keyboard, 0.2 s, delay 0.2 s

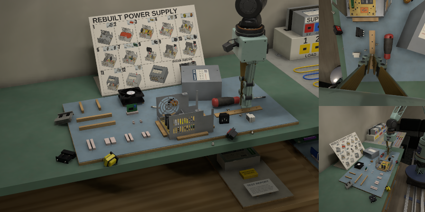R 265 763 1493, -1 100 0, -14 0 99, 7. Base. Camera 816, -2 46 89, 100 3 0

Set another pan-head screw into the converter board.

> a30 r12 s21 q13 x2
